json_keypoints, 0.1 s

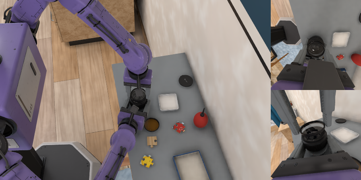R 471 104 832, 28 92 -27, 96 -29 0, 69. L 472 102 898, 0 0 -100, 99 -16 0, 59. Base. Camera 472 -543 1858, -1 57 -82, 100 -2 -3
{"right": {"points": [437.4, -6.3, 864.7, 428.6, 117.3, 832.2, 514.0, 91.1, 832.3]}, "left": {"points": [472.5, 102.2, 1018.3, 511.3, 95.4, 898.2, 432.8, 108.1, 898.4]}, "base": [0.0, 0.0, 0.000]}

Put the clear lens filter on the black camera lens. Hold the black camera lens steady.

{"right": {"points": [437.3, -6.5, 864.9, 431.0, 116.4, 832.5, 511.6, 91.6, 832.6]}, "left": {"points": [471.6, 103.0, 1010.3, 509.2, 96.3, 890.2, 433.2, 108.7, 890.4]}, "base": [0.2, 0.0, 0.000]}
